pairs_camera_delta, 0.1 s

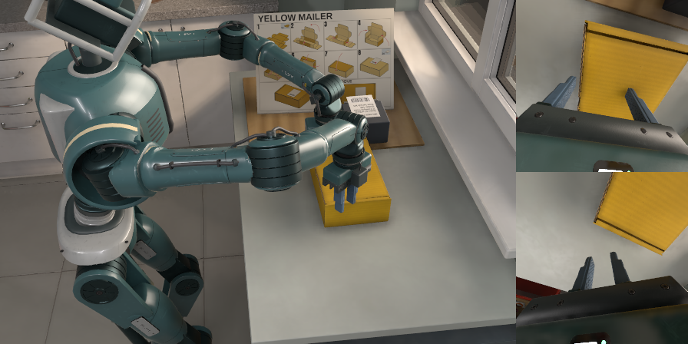R 200 69 1354, 5 77 63, 73 -46 50, 30. L 183 -36 1538, 8 76 64, 100 -10 0, 90. Base. Camera 1056, -5 -76 -64

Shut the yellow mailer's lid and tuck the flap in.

R: position x=+16 y=-9 z=+9 rotation rx=-0.3 ry=-6.9 rz=-5.8 | L: position x=-37 y=+16 z=-9 rotation rx=-0.2 ry=-1.1 rz=+2.0 grip=-1 | base forward=+0 left=+0 turn_left=+0.0
